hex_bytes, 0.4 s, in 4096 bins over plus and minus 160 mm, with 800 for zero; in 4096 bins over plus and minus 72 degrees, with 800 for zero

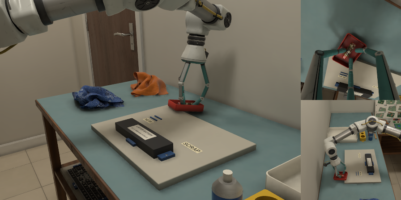R 112 337 968, -16 98 -10, 39 -3 -92, 35, tips 0 -26 199, 20 11 199, -20 11 199. Base. Camera 372, -2 31 95, 100 5 0

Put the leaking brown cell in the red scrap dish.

7B1808659800800800CD6800800800800800800800800800800800800
